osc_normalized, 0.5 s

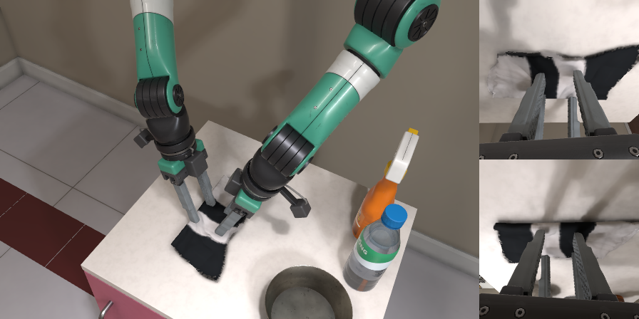R 155 -17 764, 5 35 -94, -99 17 1, 38. L 157 36 763, 4 -35 -94, 99 11 0, 38. Base. Camera 586 215 1451, -62 -24 -74, -43 90 7

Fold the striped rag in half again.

[0.000, -0.003, -0.041, 0.000, 0.000, 0.000, 0.05, -0.003, 0.000, -0.037, 0.000, 0.000, 0.000, 0.06, 0.000, 0.000, 0.000]
